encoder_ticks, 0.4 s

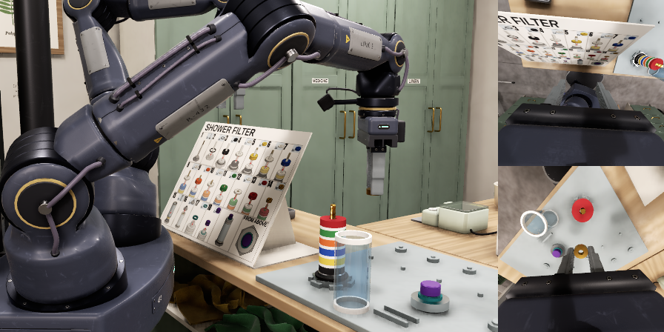R joints -15 58 37 61 -46 86 -127, 530 56 190, 0 0 -100, 2 100 0, 26. L joints -26 -19 -15 109 -25 94 46, 268 300 324, 0 0 -100, 58 -82 0, 59. Torso joints 593. Base. Camera 324 -890 365, -1 99 -15, 100 1 0
1875,2711,2474,2745,1521,3022,607,26,1754,1830,1874,3284,1767,3114,2573,59,593,0,0,2048

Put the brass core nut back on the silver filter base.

1921,2681,2586,2908,1473,3008,219,0,1753,1831,1875,3280,1767,3116,2573,59,592,0,0,2048
